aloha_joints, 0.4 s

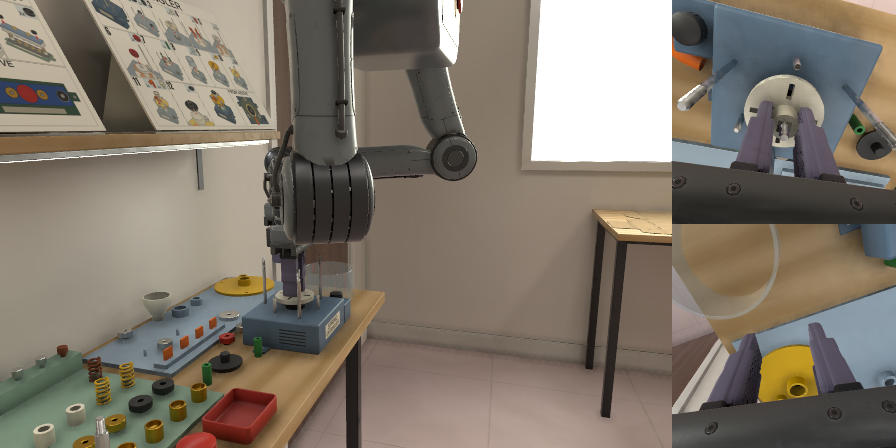R joints -23 9 -17 118 13 -93 16, 282 -187 103, 0 0 -100, 18 98 0, 45. L joints -8 16 -61 112 7 -93 57, 184 -2 93, 0 -1 -100, -3 100 -1, 23. Torso joints 579. Base. Camera -174 819 383, 31 -93 -19, -95 -31 -1
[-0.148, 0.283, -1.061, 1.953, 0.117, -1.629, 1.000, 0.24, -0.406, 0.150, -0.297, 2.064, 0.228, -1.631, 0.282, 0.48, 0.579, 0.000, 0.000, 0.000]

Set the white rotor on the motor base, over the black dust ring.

[-0.151, 0.282, -1.059, 1.932, 0.118, -1.606, 0.998, 0.40, -0.406, 0.149, -0.297, 2.064, 0.228, -1.631, 0.281, 0.48, 0.579, 0.000, 0.000, 0.000]
